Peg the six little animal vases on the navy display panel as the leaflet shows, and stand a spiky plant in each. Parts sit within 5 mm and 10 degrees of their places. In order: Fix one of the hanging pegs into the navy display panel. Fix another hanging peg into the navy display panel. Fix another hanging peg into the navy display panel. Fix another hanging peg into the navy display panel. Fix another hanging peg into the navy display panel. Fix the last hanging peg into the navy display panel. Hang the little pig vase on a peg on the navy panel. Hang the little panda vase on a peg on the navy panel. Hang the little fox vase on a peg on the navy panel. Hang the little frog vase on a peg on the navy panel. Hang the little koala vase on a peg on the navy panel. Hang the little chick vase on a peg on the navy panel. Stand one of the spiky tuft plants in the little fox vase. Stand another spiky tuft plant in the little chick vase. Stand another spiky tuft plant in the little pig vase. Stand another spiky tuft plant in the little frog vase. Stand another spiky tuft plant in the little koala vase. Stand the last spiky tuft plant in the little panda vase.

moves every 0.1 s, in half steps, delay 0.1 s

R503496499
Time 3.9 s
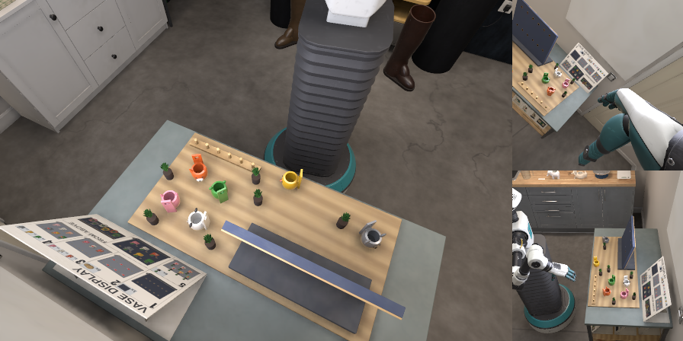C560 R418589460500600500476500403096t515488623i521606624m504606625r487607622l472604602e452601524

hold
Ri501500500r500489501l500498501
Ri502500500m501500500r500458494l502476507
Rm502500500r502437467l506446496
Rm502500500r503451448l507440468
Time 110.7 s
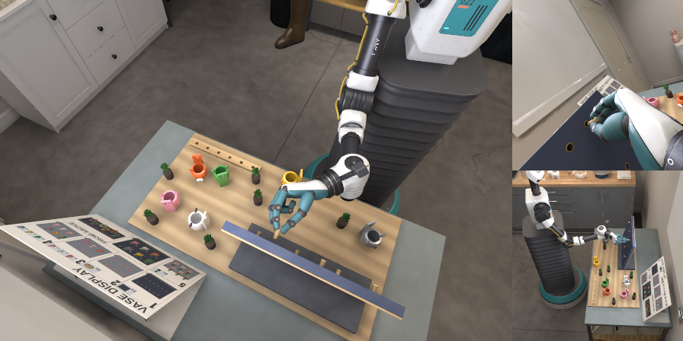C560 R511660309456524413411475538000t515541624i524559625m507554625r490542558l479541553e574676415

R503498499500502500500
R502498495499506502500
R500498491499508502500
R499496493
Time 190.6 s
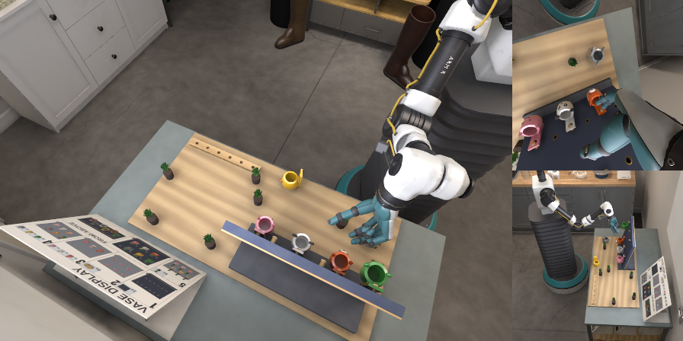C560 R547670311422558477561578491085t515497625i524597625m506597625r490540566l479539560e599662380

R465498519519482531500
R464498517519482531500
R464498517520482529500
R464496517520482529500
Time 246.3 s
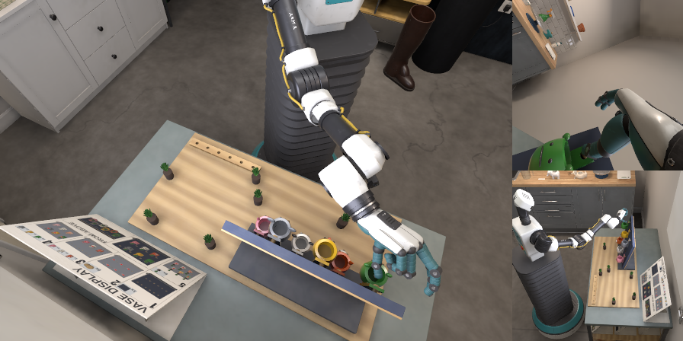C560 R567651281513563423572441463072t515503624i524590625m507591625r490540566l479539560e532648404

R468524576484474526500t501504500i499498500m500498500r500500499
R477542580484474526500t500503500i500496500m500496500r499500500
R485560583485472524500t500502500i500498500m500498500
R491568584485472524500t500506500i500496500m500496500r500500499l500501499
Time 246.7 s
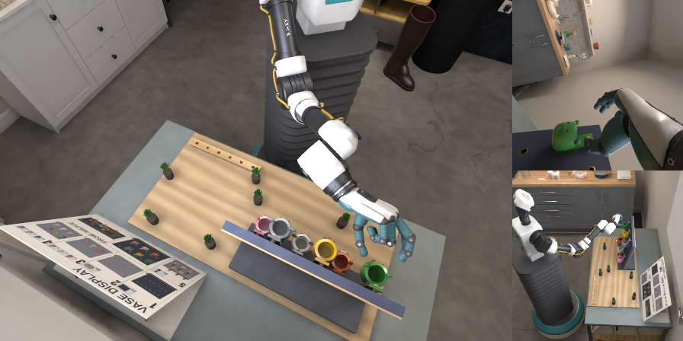C560 R561657298516556419587453484056t515511624i524582625m507583625r490540566l479539560e522664416

R494576585485472524500t500501500i500499500m500499500r501500500l500501500
R497578584486472522500t500506500i500496500m500496500r500500499l501500499
R497580584486472522500t500499500i500499500m500499500r500500501l501500501
R498580582486472522500i500501500
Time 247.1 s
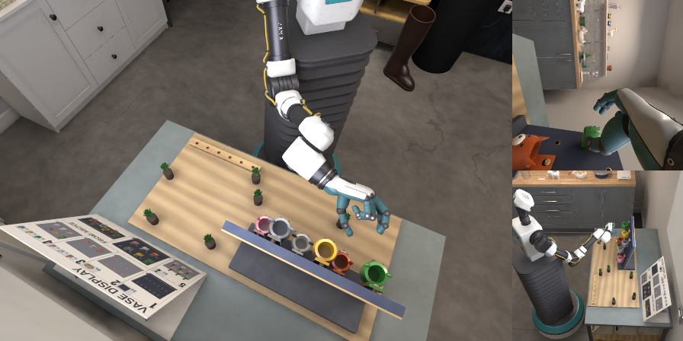C560 R559673315523550417594467506048t515516624i524579625m507579625r490540565l479539559e515675430

R496580582486472520500i500501500m500501500
R493580583486472520500i500501500
R494576581487474518500
R495570574487476518500
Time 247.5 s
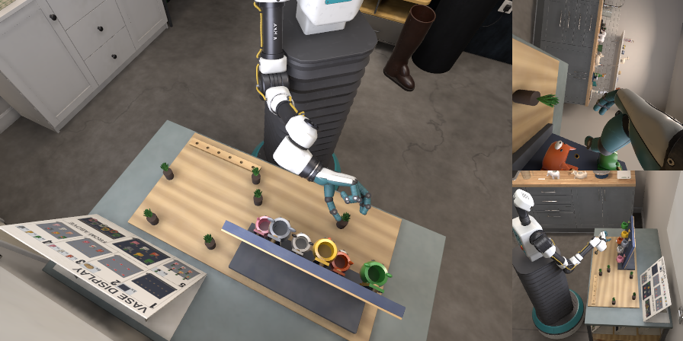C560 R559688330531546417595482525051t515514624i524580625m507580625r490540566l479539560e510679440

R496562568488476517500
R496550557489480515500
R499538537491484509500
R503526517495488506500
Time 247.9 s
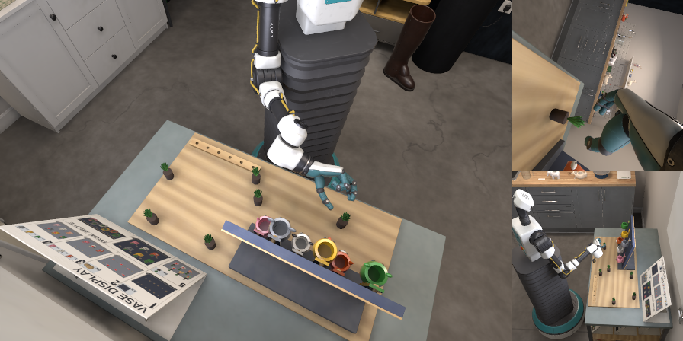C560 R558702345539543419591497542051t515514624i524580625m507580625r490540566l479539560e505683451

R504514506
R504504502499498502500
R502498501
hold
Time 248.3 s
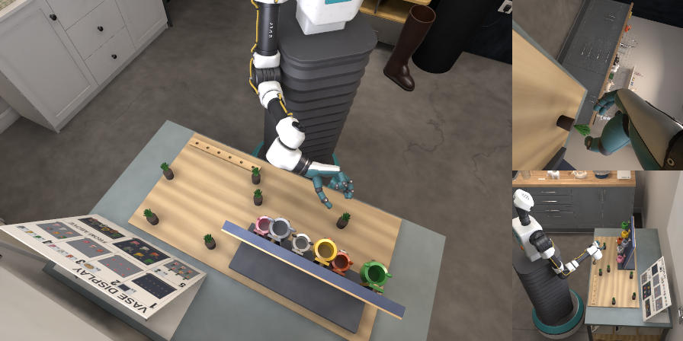C560 R558706346542542420589500546051t515514624i524580625m507580625r490540566l479539560e505683450

hold
hold
R500498500
R501498498
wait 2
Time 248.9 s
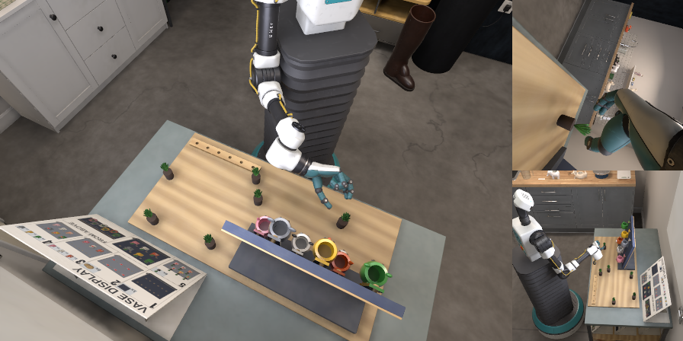C560 R558705346542542420589500546051t515514624i524580625m507580625r490540566l479539560e505682450

hold
R513510482t500505500i500495500m500495500
R522520462
R525522454t500505500i500495500m500495500
R521518463t500504500i500495500m500495500
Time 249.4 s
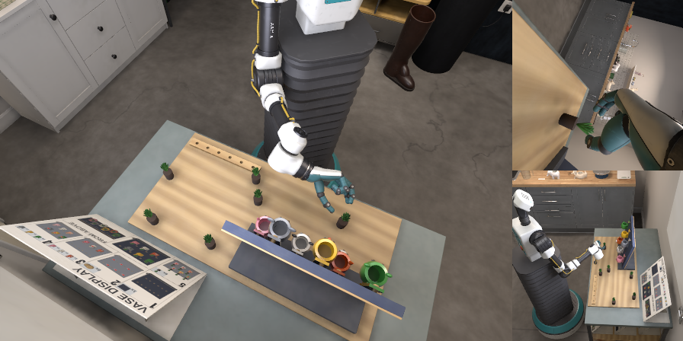C560 R561708340542542420589500546043t515518624i524576625m507575625r490540566l479539560e509681444

R513510477499502502500t500504500i500495500m500495500
R507502490t500504500i500495500m500495500
R503500497t500504500i500495500m500495500
Rt500504500i500495500m500495500
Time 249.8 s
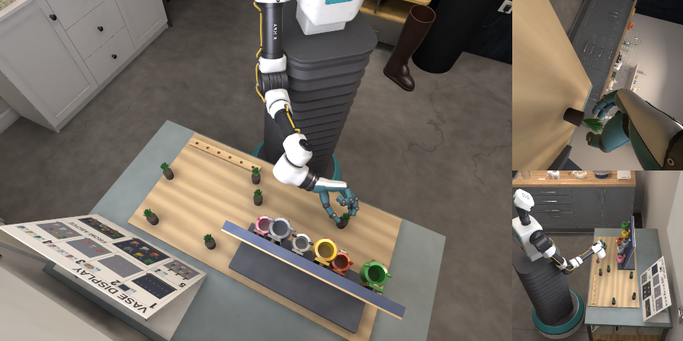C560 R563711336541542419589501546032t515522625i524570625m507569625r490540566l479539560e511680440

Rt500505500i500495500m500495500
Rt500505500i500495500m500495500
R504494502t499500500i500495500m500499500
R503492503t500499500i500495500
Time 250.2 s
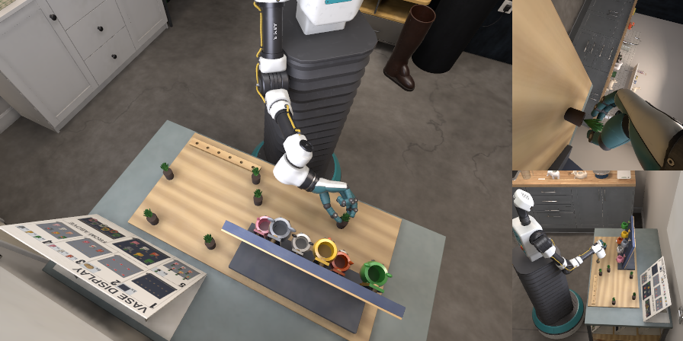C560 R563711335541542419589501545024t515526625i524563626m507565626r490540566l479539560e511679440

R501490503i500494500
R501488503i500494500
R502484501t500507499i500499499m500497499
R502482501t501511498i499499499m500496499r500500497l500500498
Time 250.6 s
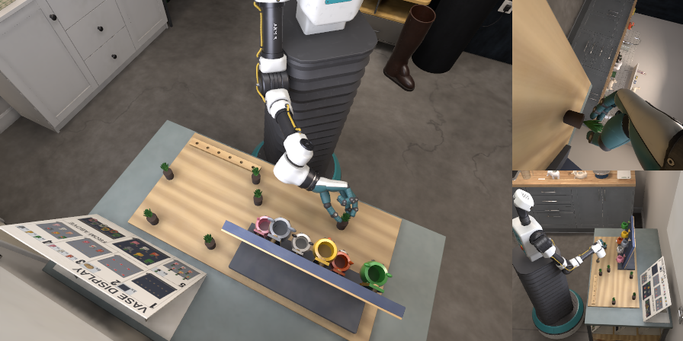C560 R563710336541542419589501546024t515523625i524559626m507565626r490540566l479539560e511680440

hold
Rt501510498i499496499m499495499r500500497l500500497
Ri499495498m499494498r500500497
R501496503r500500497l501500498
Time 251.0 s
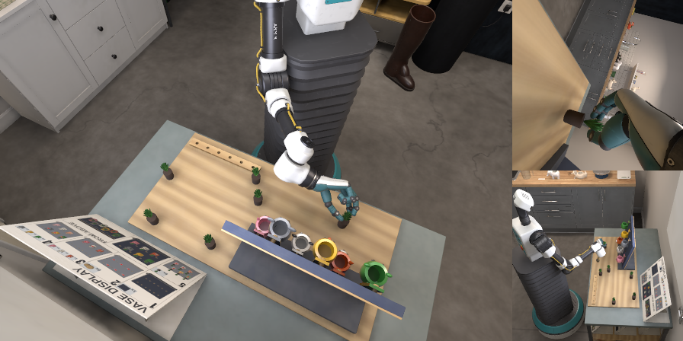C560 R563708336541542419589501546021t515526625i524560626m506565626r490540563l479539557e511680440

Rt500509498r500500497l501501498
R502496501t500510498m500495498r500500497l501501498
R501486494500504500500l500500498
R499472482497508501500r500501497l500500498
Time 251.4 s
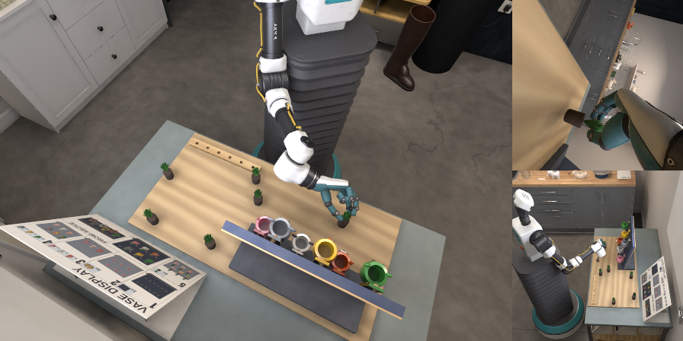C560 R563708335541542419589501545021t515526625i524559625m506564626r490540559l479540554e511679440

R498454471493514501500t500511497l500500498
R496440461491520500500l500501498
R494428451491524500500r499501499
R491418441491528500500l500501499
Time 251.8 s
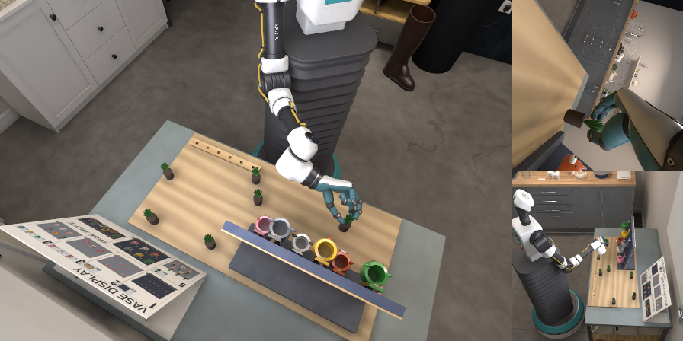C560 R561698328531539413594503535021t515526624i524560625m506564626r490541557l479541552e515678438

R488416435491532500500m500494498r500501499
R485426436490532502500t500512497i499495498r500502499
R485448436490534502500m500494497
R485472436489534504500
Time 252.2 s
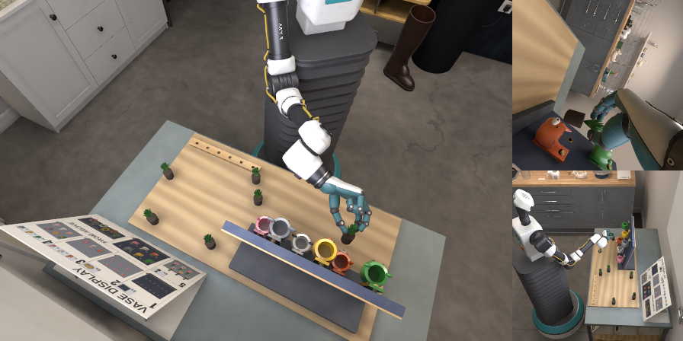C560 R557682314511533406599505513021t515526624i524559625m506564626r490543556l478541551e522675432

R488496449492528503500
R491508461494520504500
R496508480
hold
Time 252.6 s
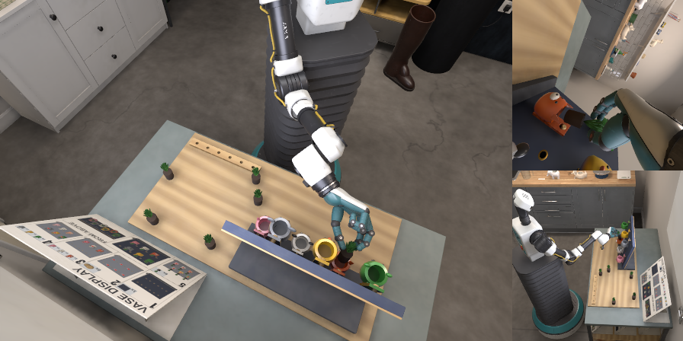C560 R554681304495529404600507496020t515526624i523559625m507564625r490543556l478541551e525672428

hold
hold
R501498503
hold
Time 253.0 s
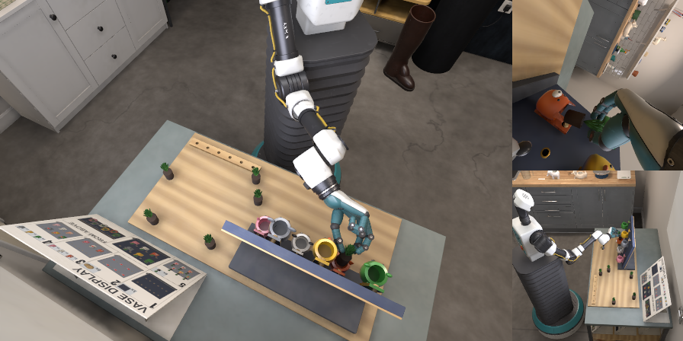C560 R554682303493528404600507495020t515526624i523559625m507564625r490543556l478541551e526672428

R501500503501500498500
R502504505505502498500
R500510504509502495500
R502512501511500494500
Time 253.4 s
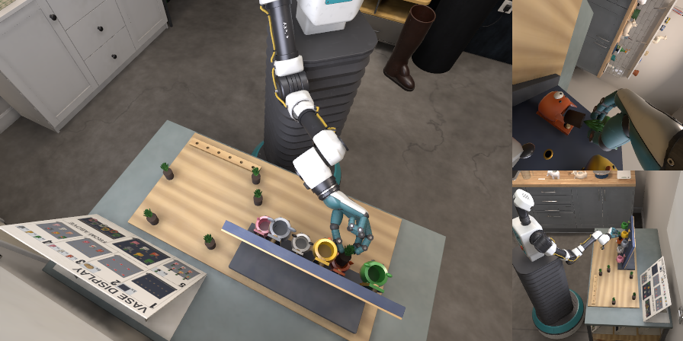C560 R554684303493532405600505495020t515526624i523559625m507564625r490543556l478541551e525672428

R497512497517500492500
R495512491522500490500
R494512489525500487500
R494516489528500486500
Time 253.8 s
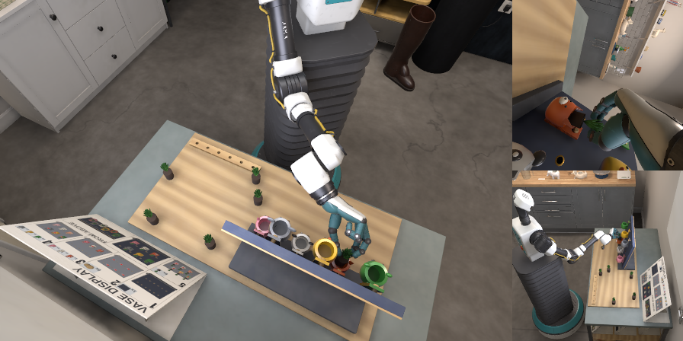C560 R553688302496546411600499495020t515526624i523559625m507564625r490543556l478541551e523669423

R496516489526500486500
R497514492523500488500
R499512497517500492500
R501508503
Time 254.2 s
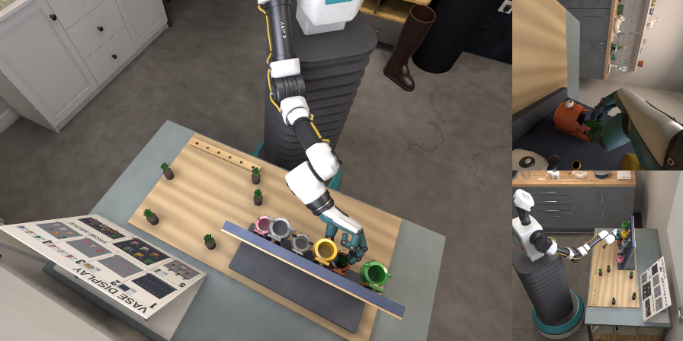C560 R552692300500559419599492494020t515526624i523559625m507564625r490543556l478541551e521666418

R500504504
hold
hold
hold
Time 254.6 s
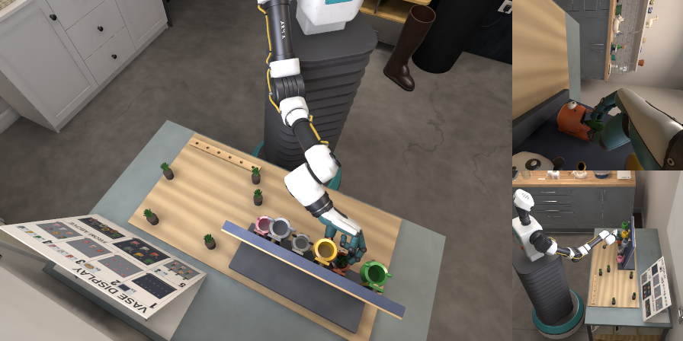C560 R552693300501560420599491494020t515526624i523559625m507564625r490543556l478541551e521665417

R502498501t501506498i500498499m500497499
Rt501500500i500499500m500499500
R503498503t500498500i500502500m500502500
Rt500496500i500504500m500504500
R501498503t500491500i500513500m500511500r500499502l500499501
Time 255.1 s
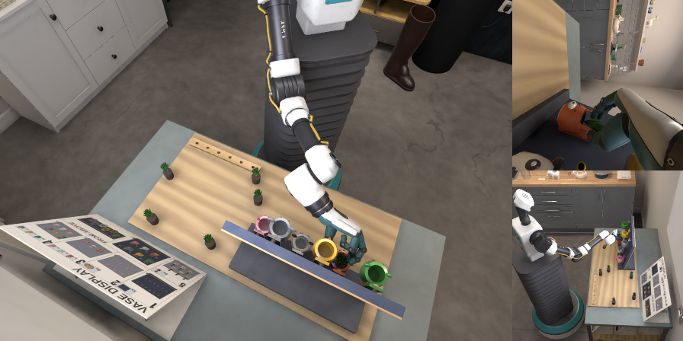C560 R552693300501560420599491494024t515524624i524561625m507566625r490543556l478541551e521665417

Rt500491500i500516500m500512500r500496504l501497503
Rt500494500m500508500r500499505l500498505
Ri500506500r500499503l500499503
Rr500501504l500500502
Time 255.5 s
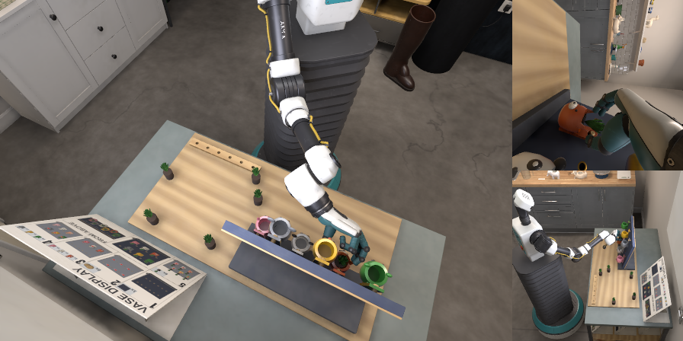C560 R552693300501560420599491494047t514516624i524577625m507577625r490541560l478539555e521665417

R502494505l501500502
Rt501501500r500501503
Rr500500502l501500502
Rl500500502
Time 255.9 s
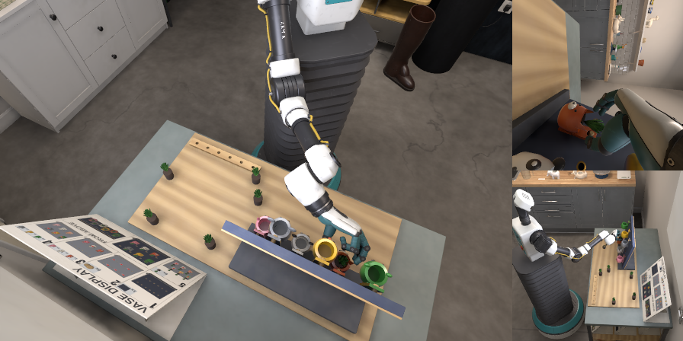C560 R552693300501560420599491494047t515516624i524578625m507578625r490541565l479539558e521665417

Rr500499501
R502490510t500497500i500503500m500503500r500499501l500500501
R504480526
R499474541500496500500t500498500
R490474552502490501500
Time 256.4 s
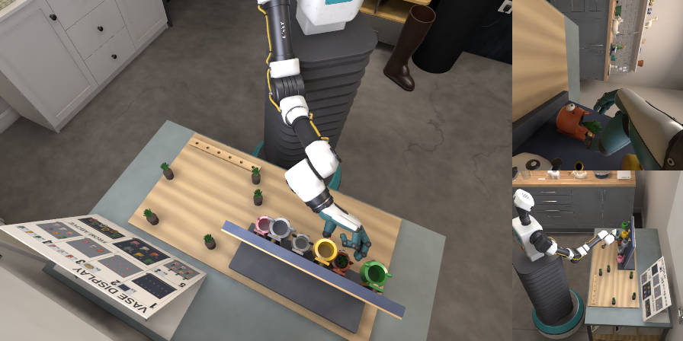C560 R552691303501561420599491494052t515514624i524580625m507580625r490540566l479539559e521667419

R467484560505482504500
R438500564508472506500
R418512564510466507500
R411514565512466508500
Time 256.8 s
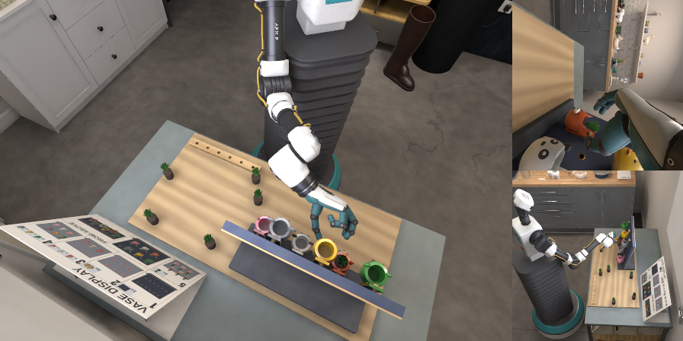C560 R542690317513564425599494512052t515514624i524581625m507581625r490540566l479539559e506673426

R414514569511466509500
R415512571511464509500
R415510571511466509500
R416510570510466507500
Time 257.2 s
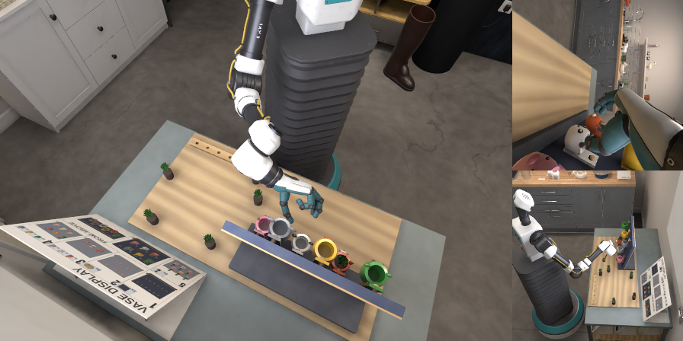C560 R526693330524570433595499532052t515514624i524581625m507581625r490540566l479539559e488671429

R418510570510468507500
R415508571512468508500
R418508570511470509500
R421506568510470507500
